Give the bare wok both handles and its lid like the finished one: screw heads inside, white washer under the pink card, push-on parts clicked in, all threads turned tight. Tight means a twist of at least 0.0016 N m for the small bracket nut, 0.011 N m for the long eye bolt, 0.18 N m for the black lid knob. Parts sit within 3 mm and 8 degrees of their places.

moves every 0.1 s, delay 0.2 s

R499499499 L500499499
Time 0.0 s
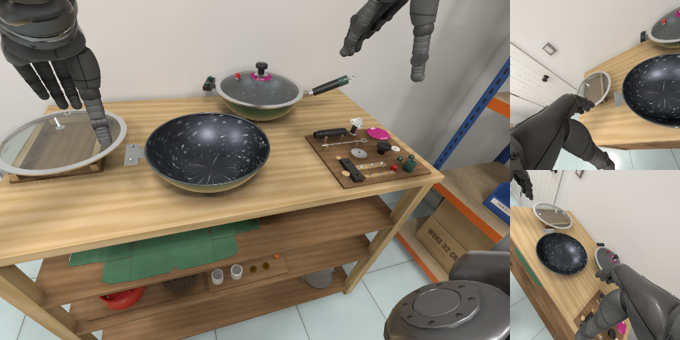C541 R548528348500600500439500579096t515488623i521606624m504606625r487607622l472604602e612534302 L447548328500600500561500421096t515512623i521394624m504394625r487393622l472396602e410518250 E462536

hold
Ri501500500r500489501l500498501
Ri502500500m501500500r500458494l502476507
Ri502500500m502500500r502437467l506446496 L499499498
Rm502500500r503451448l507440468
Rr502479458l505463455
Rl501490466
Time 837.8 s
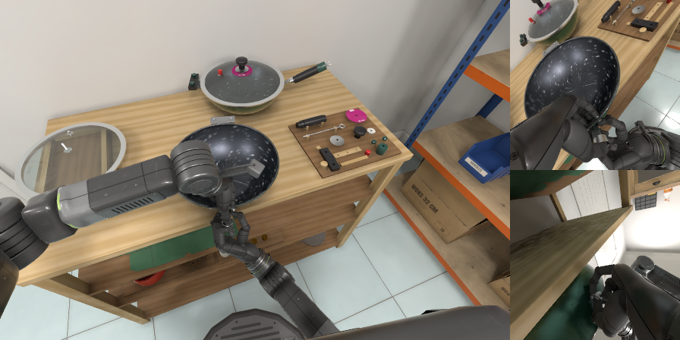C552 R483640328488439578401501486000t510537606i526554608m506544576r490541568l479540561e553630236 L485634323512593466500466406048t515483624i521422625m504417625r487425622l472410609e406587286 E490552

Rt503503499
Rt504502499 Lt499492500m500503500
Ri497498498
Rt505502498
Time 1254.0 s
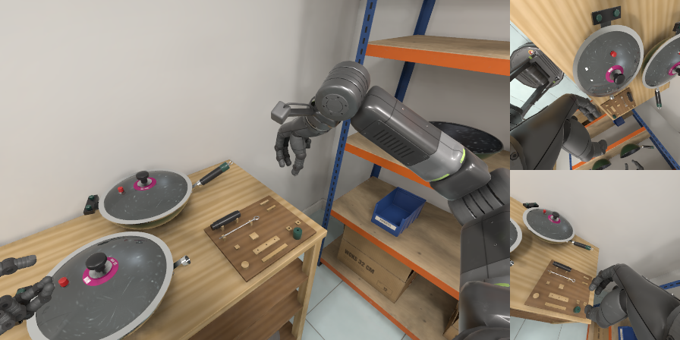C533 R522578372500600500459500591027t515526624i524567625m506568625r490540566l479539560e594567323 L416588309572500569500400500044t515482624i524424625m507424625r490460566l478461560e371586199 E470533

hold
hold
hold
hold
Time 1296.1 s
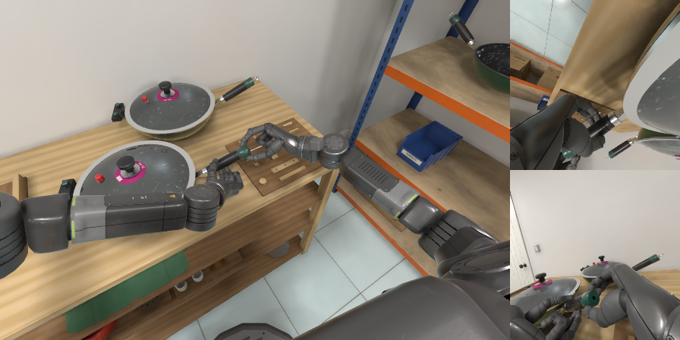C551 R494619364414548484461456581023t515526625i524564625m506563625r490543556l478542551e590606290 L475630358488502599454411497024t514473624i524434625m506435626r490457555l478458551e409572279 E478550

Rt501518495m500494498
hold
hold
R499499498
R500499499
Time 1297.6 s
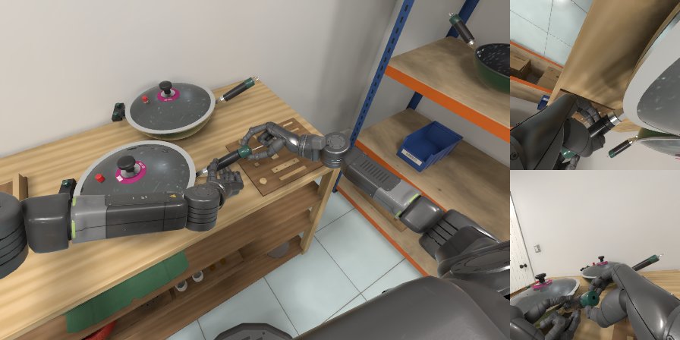C551 R495619364414548483460456581023t515526624i524564625m506564625r490543556l478542551e591606290 L475630358488502599454411496024t514473624i524434626m506435626r490457555l478458551e409572279 E478550

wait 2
R499498499
hold
R498498499
R498499498
R497499498
R497500498
hold
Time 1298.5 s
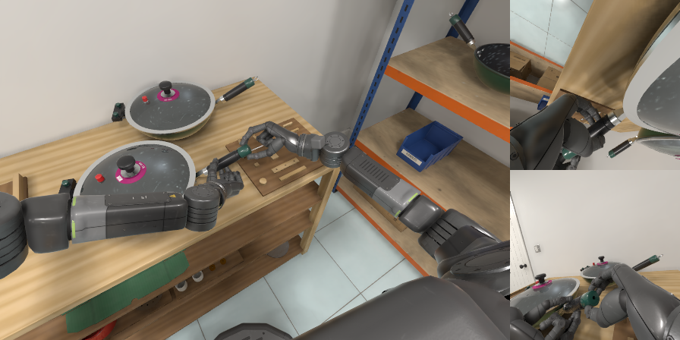C551 R495619364414548483460456581023t515526624i524564625m506564625r490543556l478542551e590606290 L475630358488502599454411496024t514473624i524434626m506435626r490457555l478458551e409572279 E478550

R498500499
hold
hold
hold
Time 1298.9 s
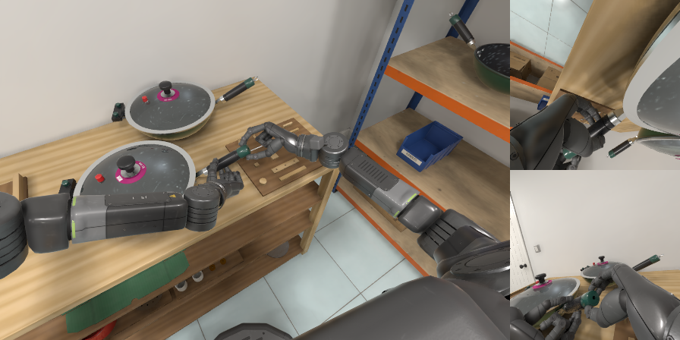C551 R494619364414548484460456581023t515526624i524564625m506564625r490543556l478542551e590606290 L475630358488502599454411496024t514473624i524434626m506435626r490457555l478458551e409572279 E478550

hold
hold
Lt503484495m500511495
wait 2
R498499498
R497500498
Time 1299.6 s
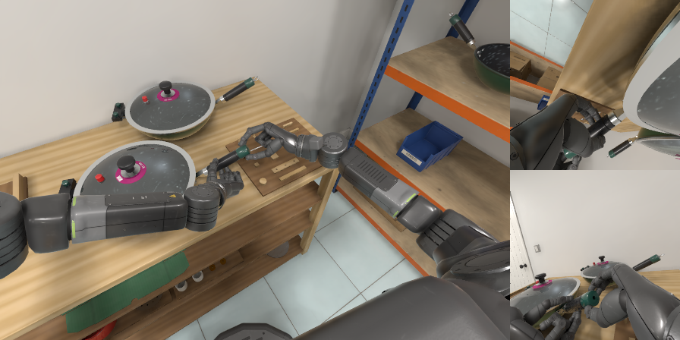C551 R494619364414548483460456581023t515526624i524564625m506564625r490543556l478542551e590606290 L475630358488502599454411496024t515473624i524434626m507435625r490457555l478458551e409572279 E478550

R496500498
R497500498
R498500498
hold
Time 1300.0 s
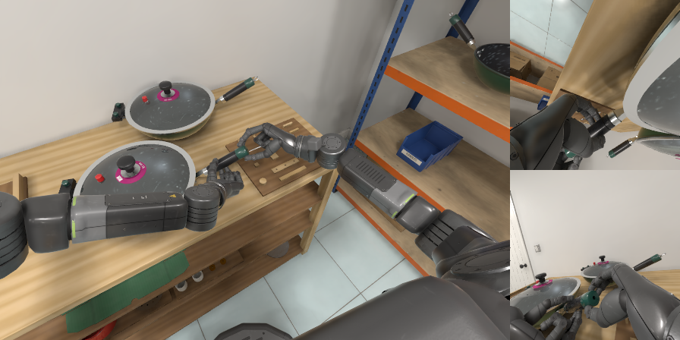C551 R493620364414548483460456581023t515526624i524564625m506564625r490543556l478542551e589607290 L475630358488502599454411496024t515473624i524434625m507435625r490457555l478458551e409572279 E478550

hold
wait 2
Rt500518495
hold
hold
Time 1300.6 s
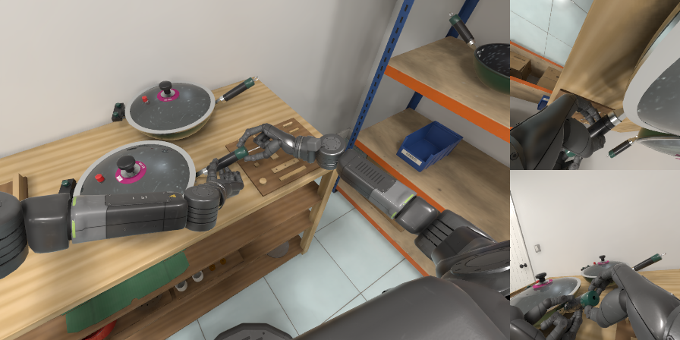C551 R493620364414548483460456581023t515526624i524564625m506564625r490543556l478542551e589607290 L475630358488502599454411496024t515473624i524434626m507435625r490457555l478458551e409572279 E478550

Rt501509498i499496499m500497499
Rt501500500i500500501m500499500
Rt501499500i500501500m500501500
Rt501498500i500501500
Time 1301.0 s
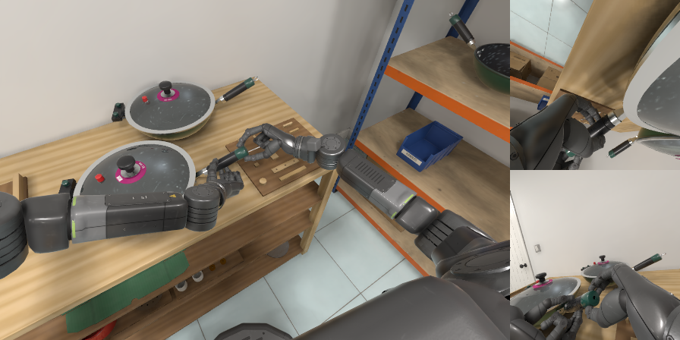C551 R493620364414548483460456581024t513526624i524565626m506565626r490543556l478542551e589607290 L475630358488502599454411496024t515473624i524434626m507435625r490457555l478458551e409572279 E478550

Rt500498500i500502500m500502500
Rt500498500i500503500m500503500
Rt500495500i500507500m500508500r500500503l500499501
Rt501497500r500499504l500498505
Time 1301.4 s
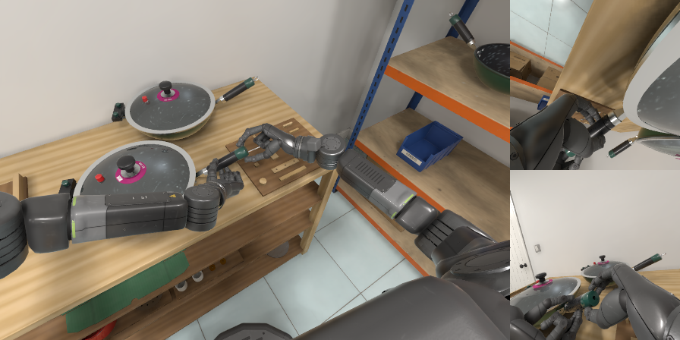C551 R493620364414548483460456581029t514523624i524567626m506566626r490543556l478542551e589607290 L475630358488502599454411496024t515473624i524434626m507435625r490457555l478458551e409572279 E478550

Rr500496505l500499504
Rr500498505l500499502
Rr500500504l500500502
Rr500501503
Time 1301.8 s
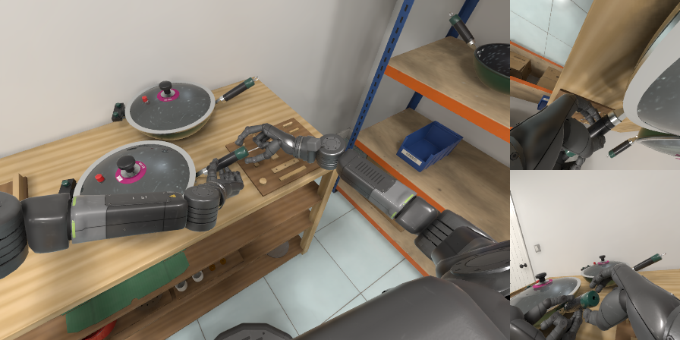C551 R493620364414548483460456581039t515520624i524573626m506574626r490540561l478540555e589607290 L475630358488502599454411496024t515473624i524434626m507435625r490457555l478458551e409572279 E478550

Rt500501500r500500502
Rr500500502l501500502
hold
Rr500500501
Rl500500501
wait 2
R514489502l500499501e510492501
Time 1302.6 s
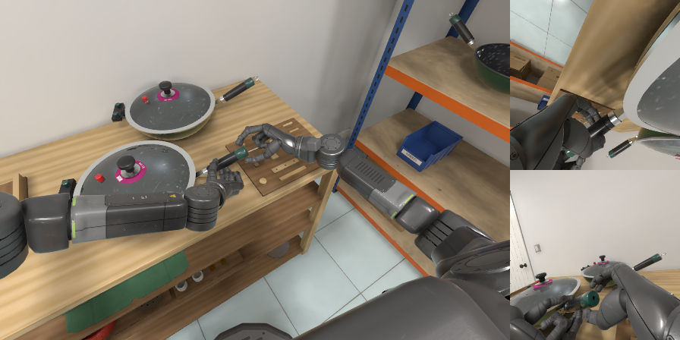C551 R493620364414548483460456581038t515520624i524573626m506574626r490540566l479540559e589607290 L475630358488502599454411496024t515473624i524434626m507435625r490457555l478458551e409572279 E478550

R528479505e519485500
R532470505e523480501
R526468503e520481501
R514478502e511488501
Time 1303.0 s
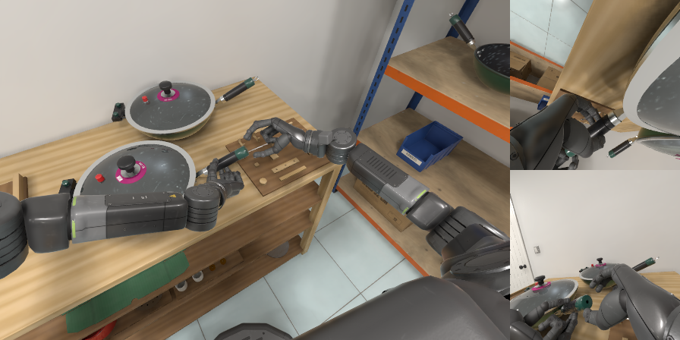C551 R502613365414548484460456581038t515520624i524573626m506574626r490540566l478539560e596602290 L475630358488502599454411496024t515473624i524434626m507435625r490457555l478458551e409572279 E478550

R504491500e503496501
hold
hold
hold
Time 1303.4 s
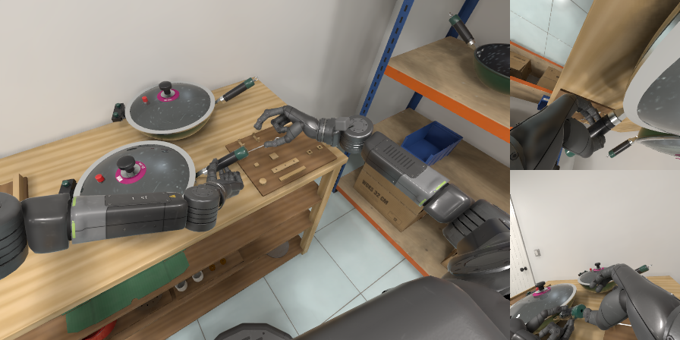C551 R506608366414548483460456581038t515520624i524573626m506574626r490540566l478539560e598598290 L475630358488502599454411496024t515473624i524434625m507435625r490457555l478458551e409572279 E478550

Rt500496501i499505501m500495497
Rt500487501i497515501m499482487
Rt500476500i494525499m499475471
Rt500473498i493525497m500477459
Rt500480497i494516496m501488468
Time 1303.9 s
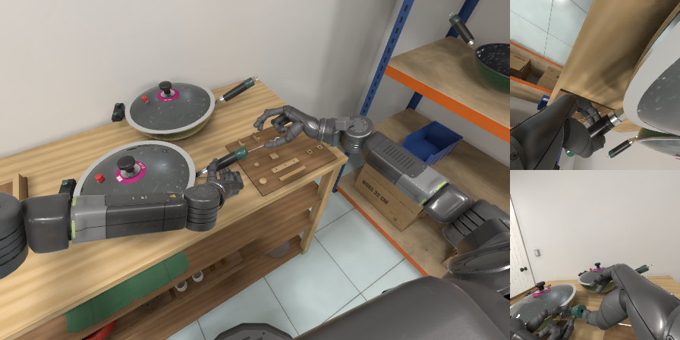C551 R506608366414548483460456581043t515515625i523580627m506566621r490540566l478539560e598598290 L475630358488502599454411496024t515473624i524434625m507435625r490457555l478458551e409572279 E478550

Rm501499483
Rt500497499m500500492
hold
hold
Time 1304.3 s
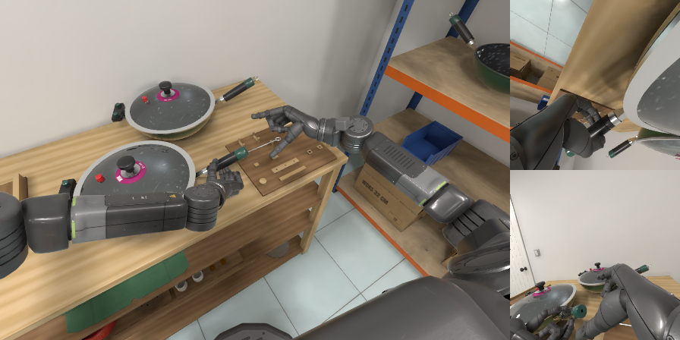C551 R506608366414548483460456581070t515489623i515603625m506544579r490540566l478539560e598599290 L475630358488502599454411496024t515473624i524434625m507435625r490457555l478458551e409572279 E478550

hold
hold
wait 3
R499500504499498496500t500508501i500498500
R498501510498497491500t500513501i500493500
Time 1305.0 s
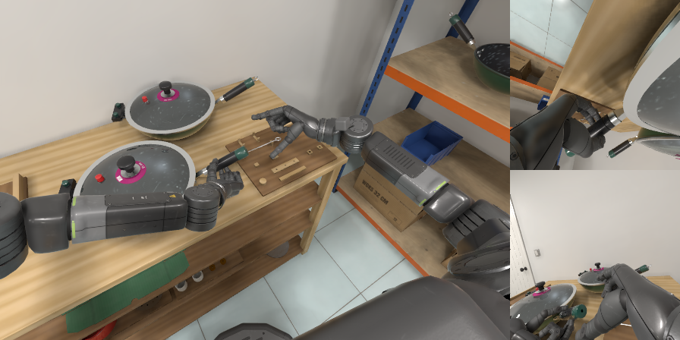C551 R506608366414548483460456581070t515488623i515601625m506544575r490540566l478539560e598599290 L475630358488502599454411496024t515473624i524434625m507435625r490457555l478458551e409572279 E478550

R498502518497496485500t500514500i500491500
R498505522497496481500t500512494i500493498
R499507523499497478500t500513487i500491490
R498510522500499477500t501511484i501488482
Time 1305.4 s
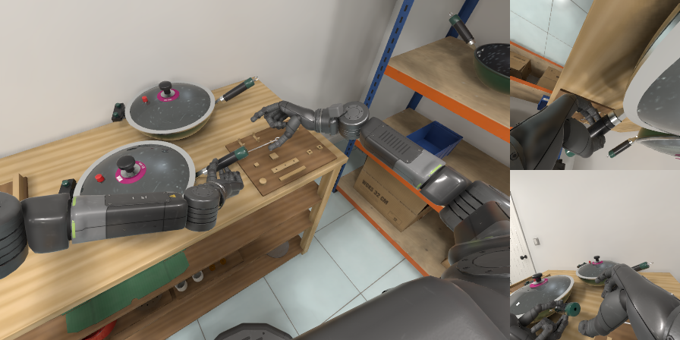C551 R505610372423559478451466580051t515502624i515592626m506544575r490540566l478539560e597593297 L475630358488502599454411496024t515473624i524434625m507435625r490457555l478458551e409572279 E478550

R498511521502500477500t501510489i501490485
R498513520504502477500t501511494i501490492
R497515519505503478500t501510498i501490498
R497517519507504479500t501511499i501489500
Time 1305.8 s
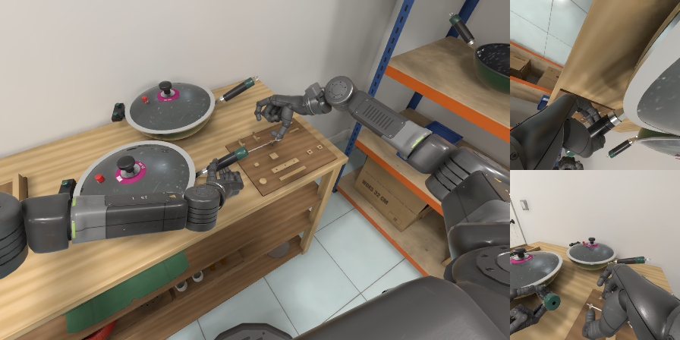C551 R506616382449583477441485579026t516519607i516576608m506544575r490540566l478539560e589583310 L475630357488502599454411496024t515473624i524434625m507435625r490457555l478458551e409572279 E478550

R497518518508505480500
R498519517510506480500i501495500
R497520516511506481500t500503500i500496500
R497522515511506482500t500499498i501493497m500500499r500500499l501500499e483499508
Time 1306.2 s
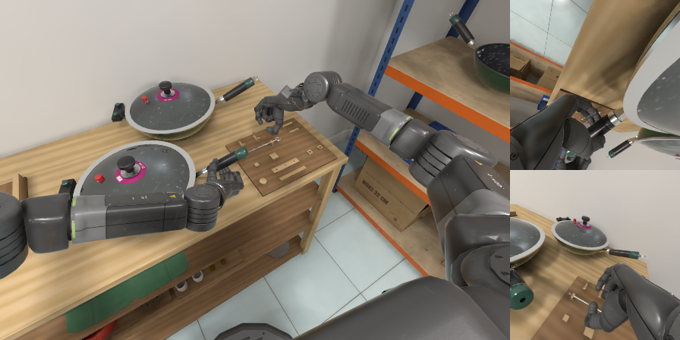C551 R507624390472595487443494582011t517529606i517566608m506543575r490540566l478539560e584581315 L475630357488502599454411496024t515473624i524434625m507435625r490457555l478458551e409572279 E478550

R497526512510505485500t500497500i500498500r499500500l501500500e483503506
R498528509508504490500t500501500i500499500r499500500e485508503
R499525504505502495500t501508498i501492497m500500499r500500499l500501499
R500517501502501498500t500501500i500501500m500500501r501500500l500501500
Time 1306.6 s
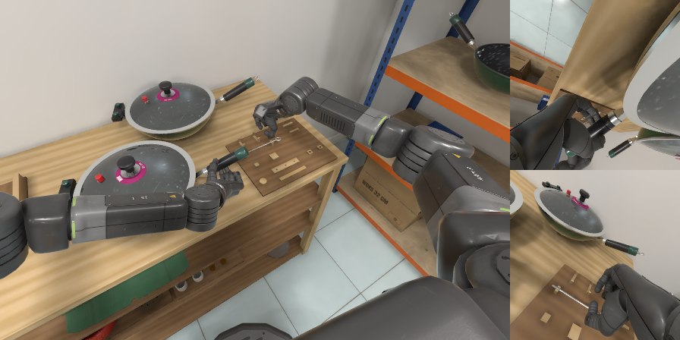C551 R507635397494600502448495585009t517529606i518561607m506543574r490540566l479539560e577580319 L475630357488502599454411496024t515473624i524434625m507435625r490457555l478458551e409572279 E478550

R499508499t500500501
Rr500500501l500500501
hold
hold
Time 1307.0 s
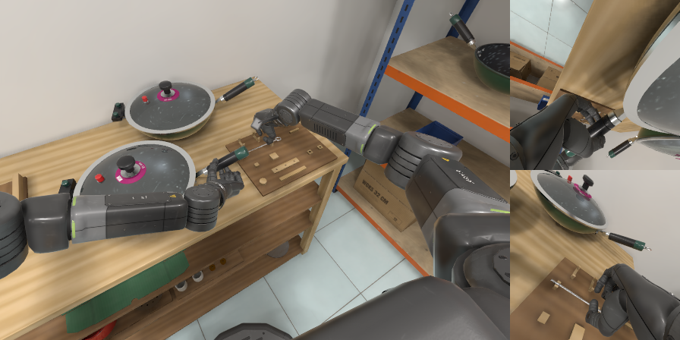C551 R507641398497600504449495586005t517532606i518562607m506543574r491540566l479540559e574583318 L475630357488502599454411496024t515473624i524434625m507435625r490457555l478458551e409572279 E478550

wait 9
R500503499
R499508499
R499513500
R499516500
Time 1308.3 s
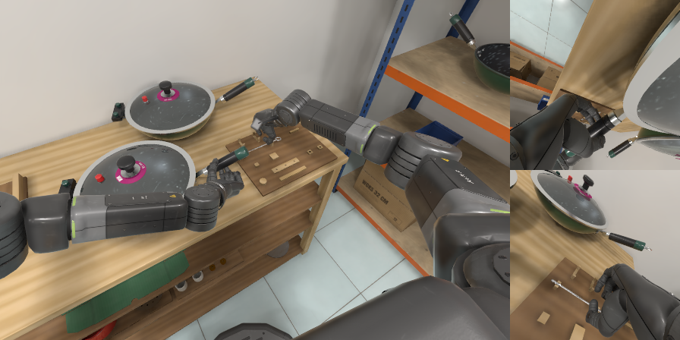C551 R507642398497600505449494586006t517532607i518562608m506543574r490540566l479539560e574584318 L475630357488502599454411496024t515473624i524434625m507435625r490457555l478458551e409572279 E478550

R499515499
R499511499
R499507499
R499505499
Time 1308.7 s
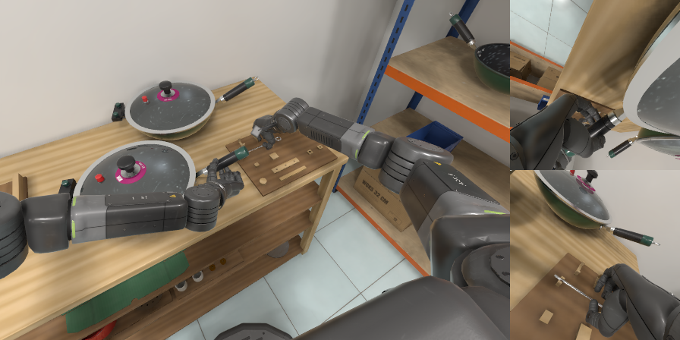C551 R506648398497600504449495586006t517532607i518562608m506543574r490540566l479539560e572586318 L475630357488502599454411497024t515473624i524434625m507435625r490457555l478458551e409572279 E478550

hold
hold
hold
Rt500505500i500495500
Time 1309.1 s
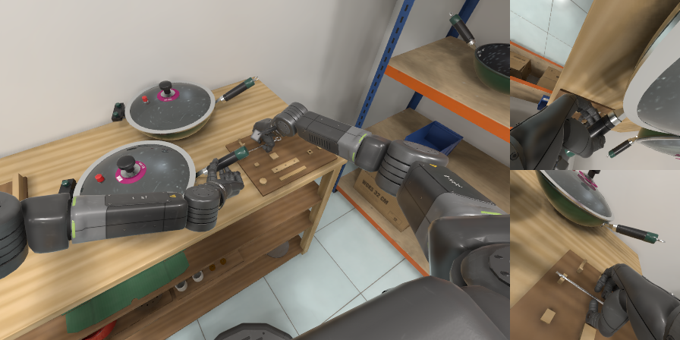C551 R506651399497600505449495586006t517532607i518562608m506543574r490540566l479539560e571587318 L475630357488502599454411496024t515473624i524434625m507435625r490457555l478458551e409572279 E478550

hold
Ri500495500
Ri500495500
Ri501495500
Rt500501500i501495500
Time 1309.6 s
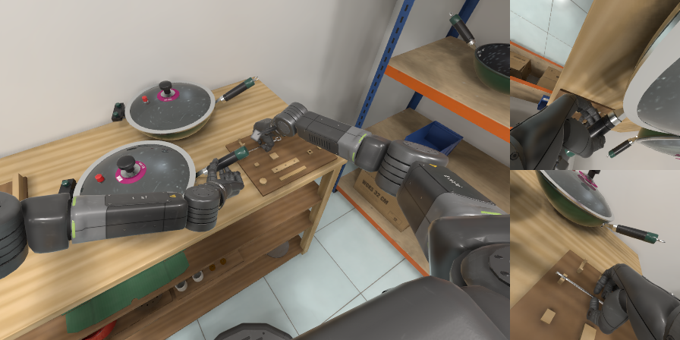C551 R506651399497600505449495586000t517537607i518558608m506543574r490540566l479539560e571587318 L475630357488502599454411496024t515473624i524434625m507435625r490457555l478458551e409572279 E478550

Rt500502500i500496500
Rt500504500i500497500
Rt500501499i500498499
Rt501501498i501497498m500500498r500500498l500500498
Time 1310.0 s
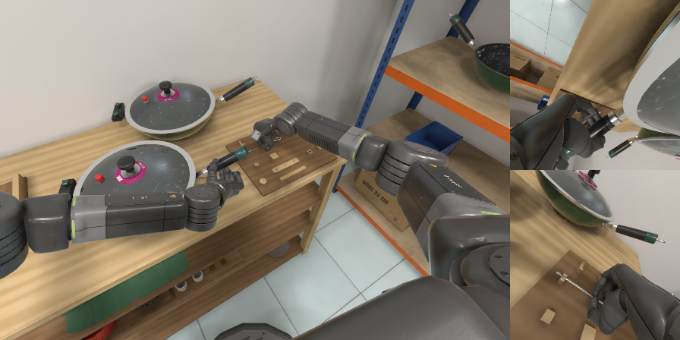C551 R506651399497600505449494586000t517538607i519553608m506543574r490540566l479539560e571587318 L475630357488502599454411496024t515473624i524434625m507435625r490457555l478458551e409572279 E478550

Rm500500497r500500497
Rm500500497r500500497l501500497
Rt500502499m500500497r500500497
Rm500500497l500500498
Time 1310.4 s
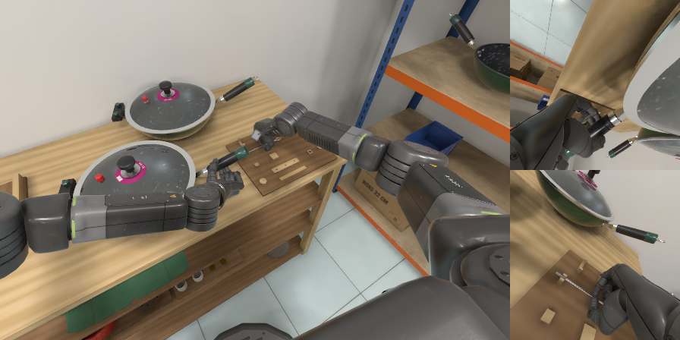C551 R506651399497600505449495586000t518537606i519552608m506543573r490540564l478539558e571587318 L475630357488502599454411496024t515473624i524434625m507435625r490457555l478458551e409572279 E478550

hold
hold
R500496499m500501499r500501499l500501499
R500493499
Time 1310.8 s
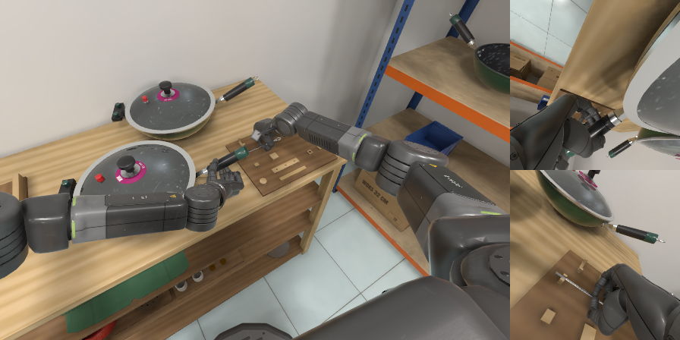C551 R506651399497600505449495586000t518537606i519552608m506543569r490540562l478540556e571587318 L475630357488502599454411496024t515473624i524434625m507435625r490457555l478458551e409572279 E478550

R499490499
R499491498
hold
R500497499
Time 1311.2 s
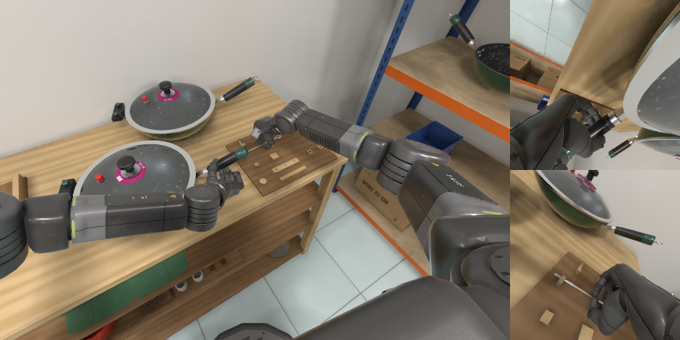C551 R506649399497600505449494586000t518537606i519552608m506544568r490541561l478541555e571587318 L475630357488502599454411496024t515473624i524434625m507435625r490457555l478458551e409572279 E478550

hold
hold
hold
hold
hold
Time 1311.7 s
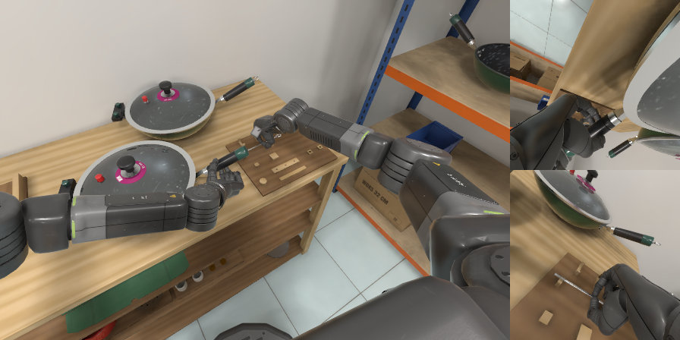C551 R506648399497600505449495586000t518537606i519552608m506544568r490541561l478541555e572586318 L475630357488502599454411496024t515473624i524434625m507435625r490457555l478458551e409572279 E478550

R499494498
R499489498
R500483499
R500479498500501499500
R501473495500501498500
R503470490499500496500
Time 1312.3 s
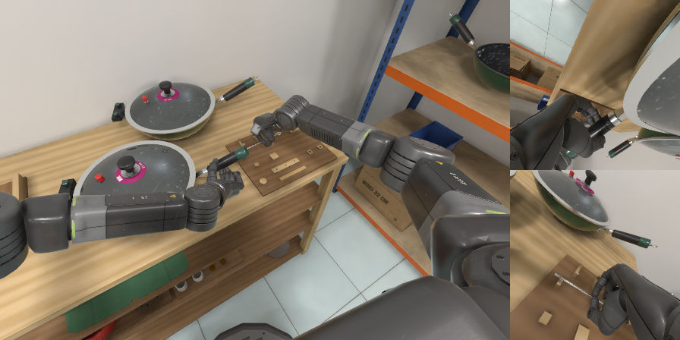C551 R506645398497600505449495586000t518537606i519552608m506544568r490541561l478541555e573585318 L475630357488502599454411496024t515473624i524434625m507435625r490457555l478458551e409572279 E478550

R507471486499501494500e513484502
R507473483499502493500
R508474481500503492500
R508474480500503492500
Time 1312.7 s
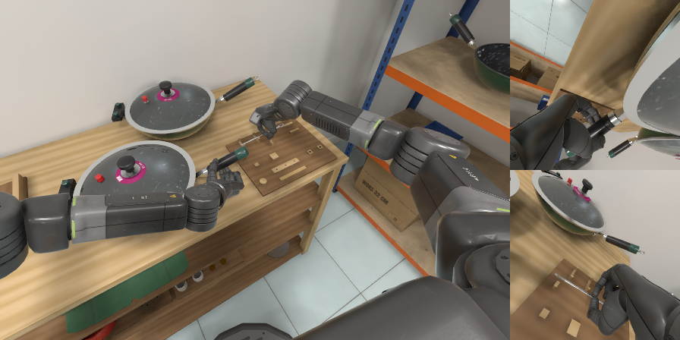C551 R508634395502600504450498586000t518537606i519552608m506544568r490541561l478541555e577580319 L475630357488502599454411496024t515473624i524434625m507435625r490457555l478458551e409572279 E478550

R508474480501504491500
R509474480502505491500
R508475479503506491500
R509476479503507491500
